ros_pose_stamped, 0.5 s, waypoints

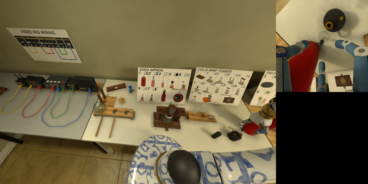R 343 -538 935, -3 -17 -98, 87 48 -11, 67, tips 0 -42 146, 36 21 146, -36 21 147. Base. Camera 17 157 1601, 63 6 -77, 10 -100 0
pose: {position: {x: 0.3434, y: -0.5378, z: 0.9352}, orientation: {x: 0.501, y: 0.861, z: -0.082, w: 0.032}}
gripper: {position: 0.0674}
thumb: {thumb_x: 0.0000, thumb_y: -0.0416, thumb_z: 0.1463}
index: {index_x: 0.0362, index_y: 0.0208, index_z: 0.1463}
middle: {middle_x: -0.0362, middle_y: 0.0206, middle_z: 0.1466}
base: {forward: 0.0000, left: 0.0000, turn_left: 0.000}

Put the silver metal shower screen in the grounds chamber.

pose: {position: {x: 0.3442, y: -0.5428, z: 0.9219}, orientation: {x: 0.501, y: 0.860, z: -0.086, w: 0.038}}
gripper: {position: 0.0648}
thumb: {thumb_x: 0.0000, thumb_y: -0.0396, thumb_z: 0.1463}
index: {index_x: 0.0342, index_y: 0.0198, index_z: 0.1463}
middle: {middle_x: -0.0342, middle_y: 0.0196, middle_z: 0.1466}
base: {forward: -0.0001, left: -0.0001, turn_left: 0.000}
